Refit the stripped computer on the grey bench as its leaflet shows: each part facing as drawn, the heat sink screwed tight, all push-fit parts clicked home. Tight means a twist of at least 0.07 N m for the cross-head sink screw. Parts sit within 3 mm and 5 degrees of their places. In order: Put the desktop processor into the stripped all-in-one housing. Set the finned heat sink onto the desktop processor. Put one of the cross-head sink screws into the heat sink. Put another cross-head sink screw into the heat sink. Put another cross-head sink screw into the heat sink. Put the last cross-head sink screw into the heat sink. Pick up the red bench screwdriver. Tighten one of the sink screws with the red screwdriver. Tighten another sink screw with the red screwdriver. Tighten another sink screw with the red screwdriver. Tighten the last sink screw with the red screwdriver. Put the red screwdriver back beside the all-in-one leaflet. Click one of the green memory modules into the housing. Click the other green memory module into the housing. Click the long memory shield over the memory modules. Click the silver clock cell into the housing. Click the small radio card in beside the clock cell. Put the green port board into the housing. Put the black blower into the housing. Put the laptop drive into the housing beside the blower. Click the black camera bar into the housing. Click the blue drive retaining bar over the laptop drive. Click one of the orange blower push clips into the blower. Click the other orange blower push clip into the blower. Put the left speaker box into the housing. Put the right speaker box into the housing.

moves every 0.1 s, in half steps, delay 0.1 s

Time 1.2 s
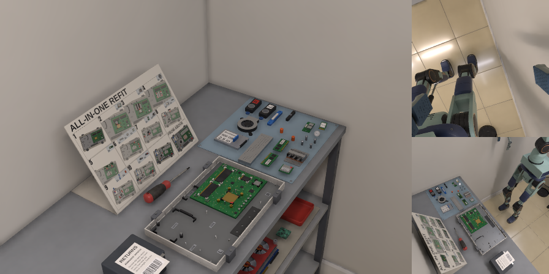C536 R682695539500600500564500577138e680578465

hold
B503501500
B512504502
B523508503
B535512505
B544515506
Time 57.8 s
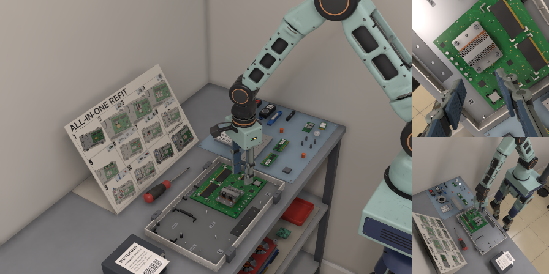C536 R515739533500600500459500591047e564600510

R499460498500566500500
R503460498502566499500
R508462491500566497500
R509468483500564500500e510480460
R516476475500566500500e511480459
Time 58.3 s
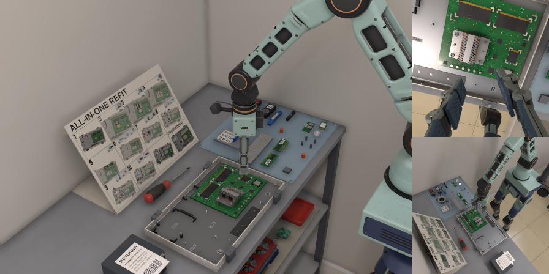C536 R516729531500600500520500598047e567594500

R520486470500566500500e509484463
R523494467500554500500
R525500466499534498500
R518500474499516498500
R507500487
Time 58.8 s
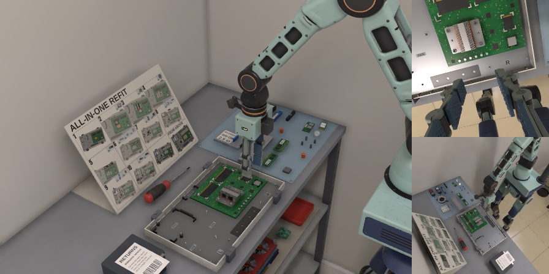C536 R522727522500600500558500581047e570591493

R500500497500500500500
hold
R500500500
B502498501
B507491502
B515483504
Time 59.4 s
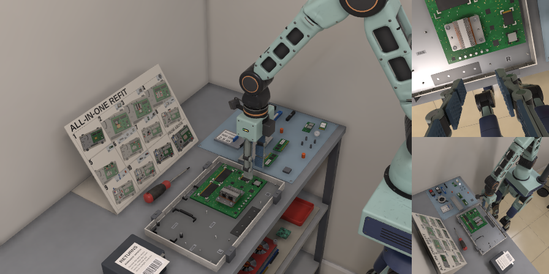C536 R522727523500600500558500581047e570590494

B521477506
B522475506
B518479505
B511487503
hold
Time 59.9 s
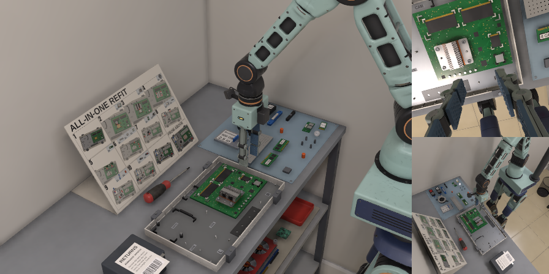C536 R519727537500600500556500583047e568590508

hold
hold
hold
hold
hold
R474508499500486500503
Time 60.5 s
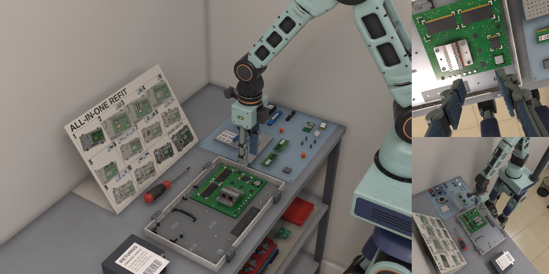C536 R519727536500600500556500583047e568590508

R446516501500468500503
R421514502500458500500
R410504504500454500500
R404500503500452500500
R401500502500450500500
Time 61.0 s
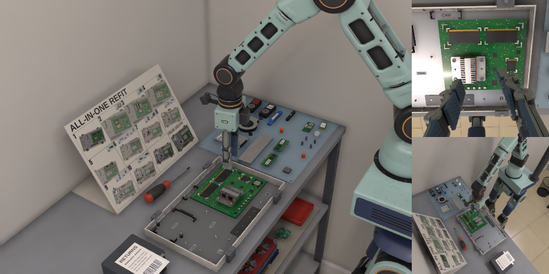C536 R501729537501600500526500597050e556599512

R402500504501450502500
R400500504500448503500
R401502502500450503500
R401502502500450503500
R401500502501450502500
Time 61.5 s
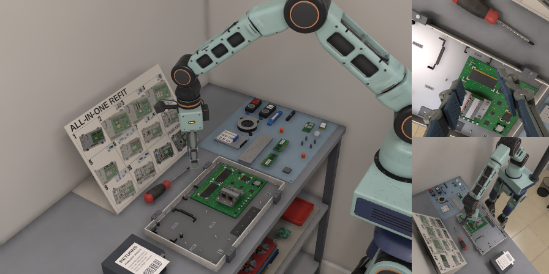C536 R474729538501600500478500598050e543615517

R401504502501450502500
R411522502500450503500
R427542503500452503500
R454564502500454503500
R482578499500458503500
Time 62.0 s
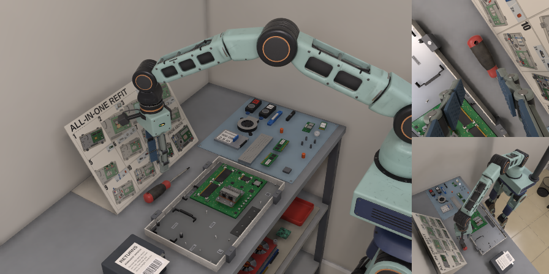C536 R451735538501600500436501577050e531640521

R498570501502472503500
R500550500502486503500
R499526498
hold
hold
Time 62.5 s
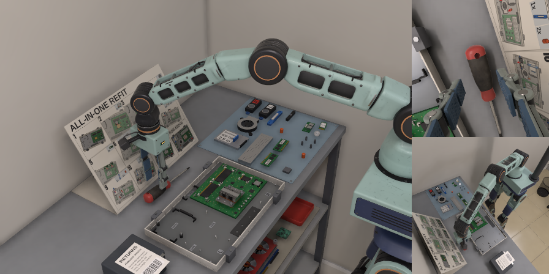C536 R450749538500600500423500564050e529645522

hold
hold
R498516501500500500495
R498532501
R498542501
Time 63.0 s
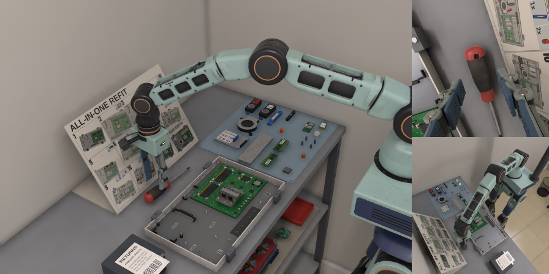C536 R450751538500600500423500564045e529648522

R500542500
R500536500
R500528500
R498514501
hold
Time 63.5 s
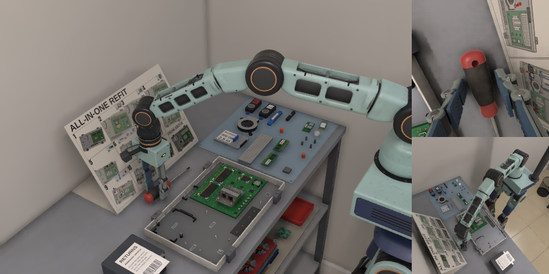C536 R450761538500600500423500564045e527654522

R500500500
hold
R500500500500500500477
hold
hold
hold
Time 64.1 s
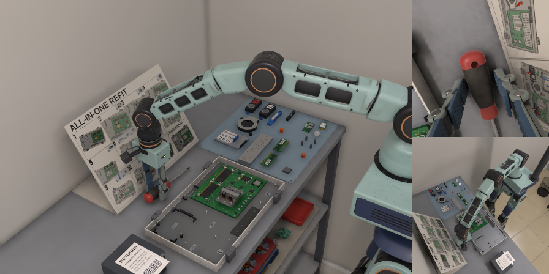C536 R450761538500600500423500564034e527654522

hold
hold
R500494500497500502500
R505462506483498513500
R511426514468496524500
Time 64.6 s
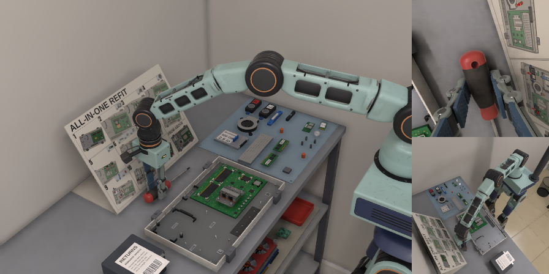C536 R450760538498600498423500564032e530649525

R515410519460498530500
R517416515460500530500
R517430515460500530500
R521440517459500532500
R523446520457500533500
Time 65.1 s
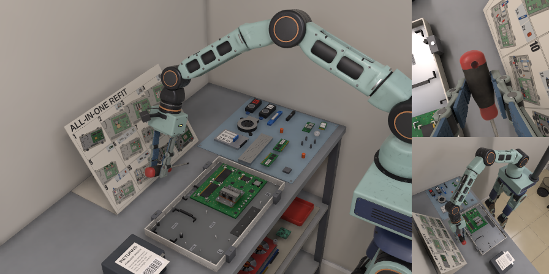C536 R454739542471589464422500563032e551634552

R524452522459498532500
R528458524460498533500
R531462527460500533500e577554575
R535466529459500532500e574566564
R534472532460500530500
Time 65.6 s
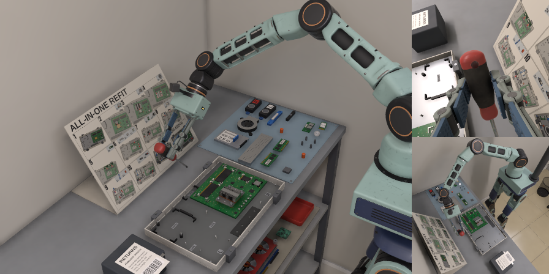C536 R462727549449558436422500562032e572646573

R535480536460500530500
R538488539460500533500
R540502542460500533500
R540516545462500529500
R531528534471500522500
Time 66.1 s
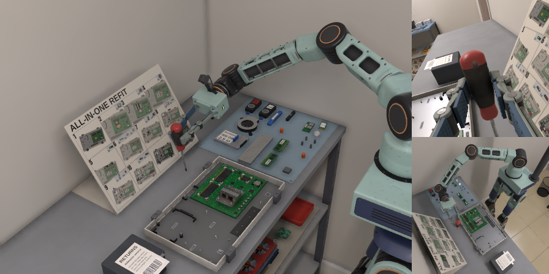C536 R472724560438514423422500562032e585674581

R519530521481500515500
R509520508490500507500
hold
hold
hold
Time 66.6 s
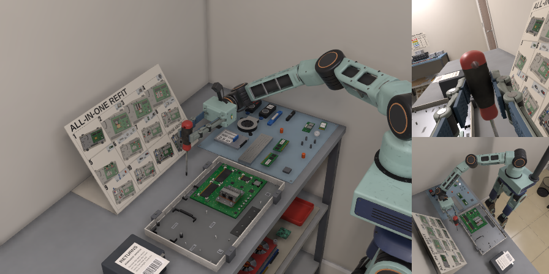C536 R476728564437498422422500563032e584685579

R498506497515500486508
R498504497529500475500
R499504498535500471500
R499504498534500472500
R499504498535500473500
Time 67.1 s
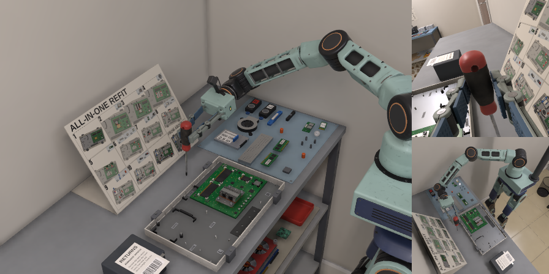C536 R475727564440527425422500563033e585666581

R498502497535498473500
R496502498532500473500
R496500498531500474500
R499500498519500485500
R500500500506500495500
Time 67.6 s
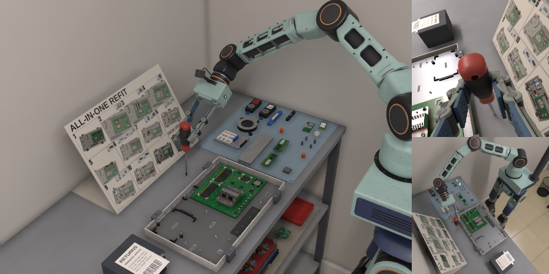C536 R474727563449558436422500563032e580644576

R501502502
hold
R499502498503500498500
R498504497514500489500
R496506495527500479500
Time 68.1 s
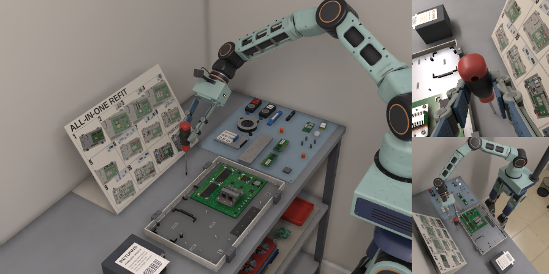C536 R475727563451562439422500563032e579641574

R495504494532500473500
R496502495532500473500
R498502497532500473500
R496502498533500475500
R494502495533500475500
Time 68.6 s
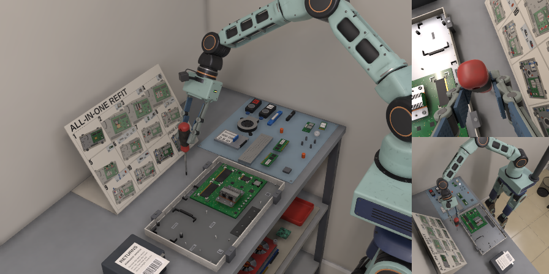C536 R474727562470587462422500563032e566624559

R495500494532500473500
R495500494532500473500
R496502495533500475500
R495502494535498473500
R496502495531500474500
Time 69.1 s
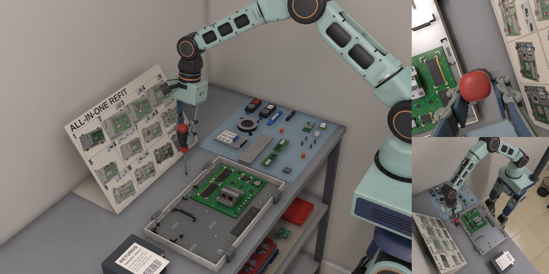C536 R473727561493599491422500562031e552619540

R498502497519500483500
R499504498
hold
hold
R499504498500500500490
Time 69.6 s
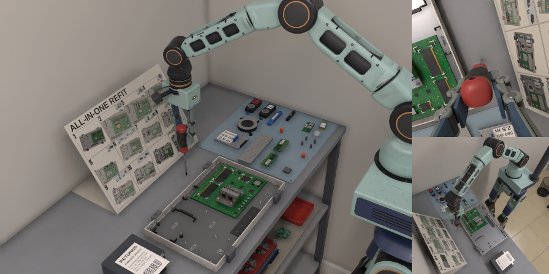C536 R472727560500600500422500562031e547620535

hold
hold
hold
R500498500
R500472500498496501500
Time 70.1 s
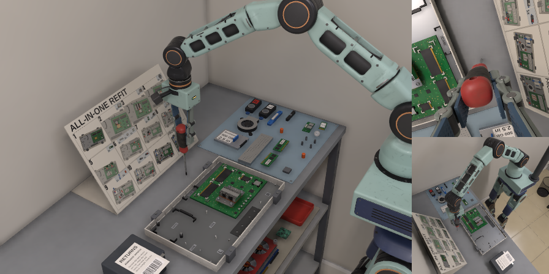C536 R472727560501600501422500562030e547620535

R500444497498488501500
R510432490500456500500
R522440483499422498500
R541466474499406498500
R556488465499402498500
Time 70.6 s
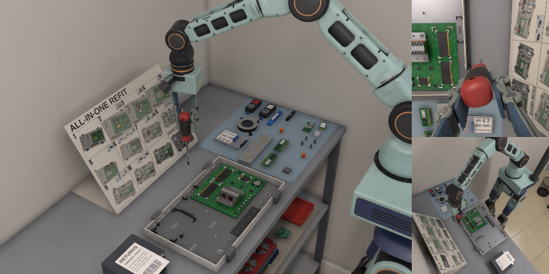C536 R477713557500600501401500516030e556610535

R561498458499404498500
R563500457499404498500
R563500457499406498500
R563498457500404500500
R563498457502404499500
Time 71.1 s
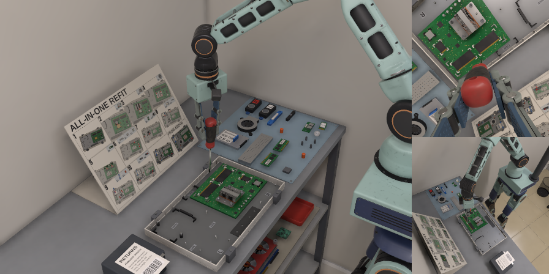C536 R495713545500600502427501432030e570599535

R560502460500410497500
R544512472499438498500
R528522481499466498500
R513516490499486498500
hold
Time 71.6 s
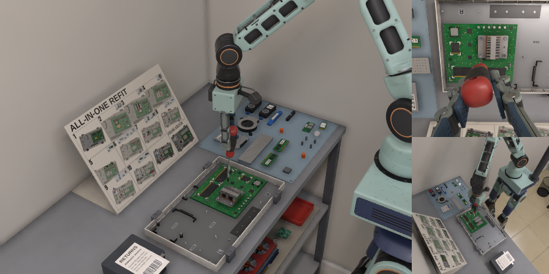C536 R505716538500600502470502405030e577595535

hold
hold
R503512500
R503522500
R502522499
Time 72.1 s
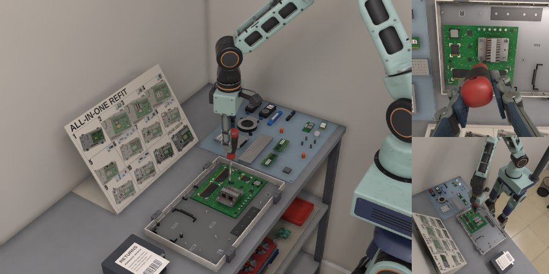C536 R506719538500600502469502405030e576596536

R500516500500508500500
R500510500500548500500
R500510500500590500500
R500508500502610499500
R500508500502614499500
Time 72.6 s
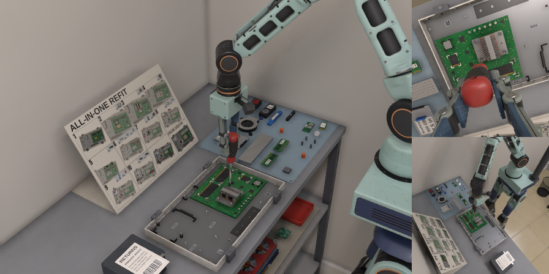C536 R505720538501600502424502435030e573596532

R501508502502614499500
R501506502502614499500
R501506502502614499500
R501506502502614499500
R502506499500614497500
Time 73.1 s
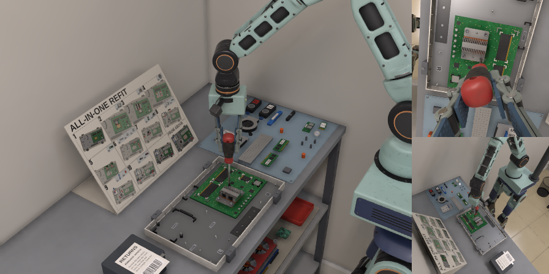C536 R505720538502600500407502536030e570594525

R502506499500614497500
R502506499500612497500
R503506500500614497500
R503506500500616497500
R502506499500616497500
